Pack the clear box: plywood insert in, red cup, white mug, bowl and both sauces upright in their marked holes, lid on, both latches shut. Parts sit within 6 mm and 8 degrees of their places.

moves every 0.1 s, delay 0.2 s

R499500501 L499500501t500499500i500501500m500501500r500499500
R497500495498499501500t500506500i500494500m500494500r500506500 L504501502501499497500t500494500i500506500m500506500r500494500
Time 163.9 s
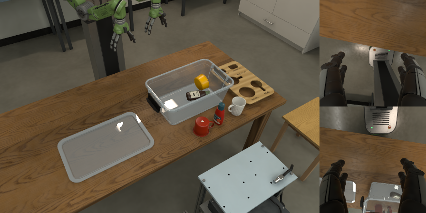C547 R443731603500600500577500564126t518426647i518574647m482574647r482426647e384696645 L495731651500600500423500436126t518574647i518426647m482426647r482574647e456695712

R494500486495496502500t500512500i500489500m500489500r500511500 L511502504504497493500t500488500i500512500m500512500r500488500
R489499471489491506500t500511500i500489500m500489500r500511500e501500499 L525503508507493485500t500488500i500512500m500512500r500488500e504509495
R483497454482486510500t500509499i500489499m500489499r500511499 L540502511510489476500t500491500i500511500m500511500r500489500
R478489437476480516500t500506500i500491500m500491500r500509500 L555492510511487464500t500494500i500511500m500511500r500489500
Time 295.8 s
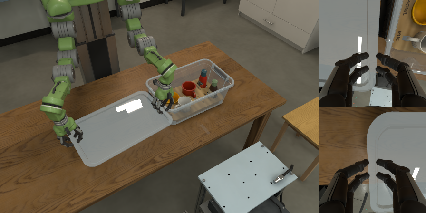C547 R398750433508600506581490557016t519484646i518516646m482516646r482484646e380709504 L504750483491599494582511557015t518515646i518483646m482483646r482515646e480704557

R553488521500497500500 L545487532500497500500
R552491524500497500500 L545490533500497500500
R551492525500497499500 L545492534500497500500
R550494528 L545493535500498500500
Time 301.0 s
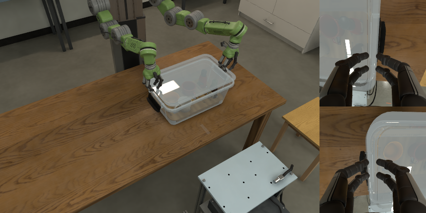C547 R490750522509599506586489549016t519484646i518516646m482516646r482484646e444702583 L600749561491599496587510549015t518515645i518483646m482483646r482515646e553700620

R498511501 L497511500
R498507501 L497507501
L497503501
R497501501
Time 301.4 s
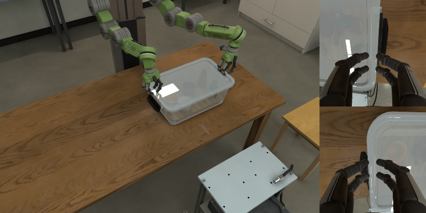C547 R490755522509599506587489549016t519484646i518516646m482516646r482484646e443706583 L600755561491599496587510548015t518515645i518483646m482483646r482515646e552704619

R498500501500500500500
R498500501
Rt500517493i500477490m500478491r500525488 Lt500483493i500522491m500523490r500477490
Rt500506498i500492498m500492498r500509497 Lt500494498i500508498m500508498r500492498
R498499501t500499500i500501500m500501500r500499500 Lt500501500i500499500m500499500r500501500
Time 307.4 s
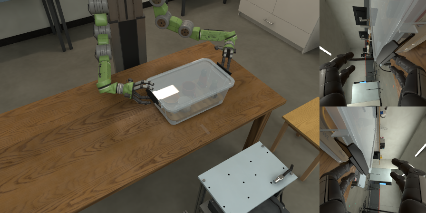C547 R486749509598514490514401498087t518449647i518553647m482552647r482447646e413738592 L603749576473514405504599514087t519550647i518447646m482448646r482553647e547738660

Rt500498500 Lt500502500
R500498502 L497498500t500501500
R500499502
hold
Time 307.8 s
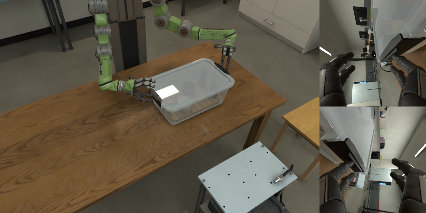C547 R487745510598515490515401499089t518447647i518553647m482552647r482447646e413737592 L602746575473515405504599514089t518553647i518447646m482448646r482553647e545738659

Lt501499500
Rt501502500
R498500500 L500500501
R494500498 L503500503
R487497496 L509497509
R480491494 L515491515
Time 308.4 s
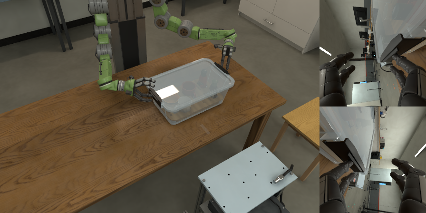C547 R487745509598515490515401499090t518446646i518553647m482552647r482447646e413737592 L602746575473514405504599514090t518553647i518447646m482448646r482553647e545737659

R474484494t500499500 L517483520
R470476497 L516475524t500501500
R470473499 L513472525
R474475500 L511474522
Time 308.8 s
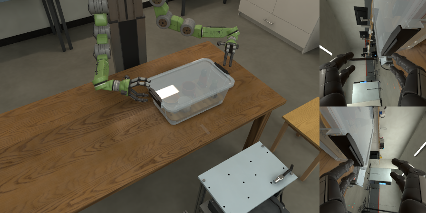C547 R480742507598514490514401498089t519448647i518553647m482552647r482447646e410736590 L608742580473514405504599513089t519553647i518447646m482448646r482553647e550734661

R480480500 L508480517
R487487500 L505487511
R492493500 L503493506
hold
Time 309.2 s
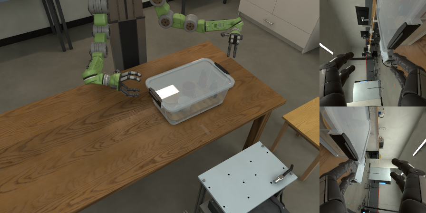C547 R469732507598514490514401498090t519447647i518553647m482552647r482447646e406733590 L614732589473514405504599514090t519553647i518447646m482447646r482553647e555729664

hold
hold
hold
hold
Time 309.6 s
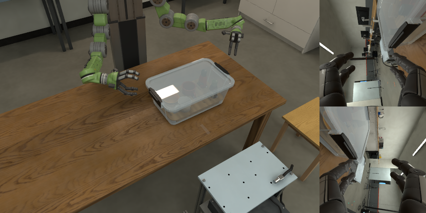C547 R467730507598514490514401498090t519447647i518553647m482552647r482447646e405732590 L615731590473514405504599514090t519553647i518447646m482448646r482553647e556728665

hold
hold
hold
hold
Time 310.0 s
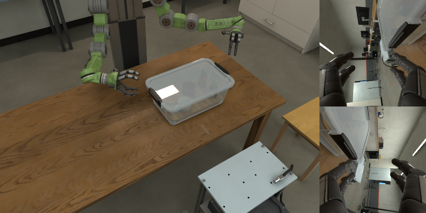C547 R467730507598514490514401498090t519447647i518553647m482552647r482447646e405732590 L615731590473514405504599514090t519553647i518447646m482448646r482553647e556728665

hold
hold
hold
hold
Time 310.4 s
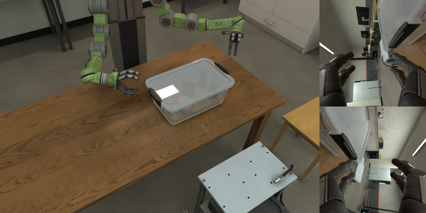C547 R467730507598514490514401498090t519447647i518553647m482552647r482447646e405732590 L615731590473514405504599514090t519553647i518447646m482448646r482553647e556728665

done
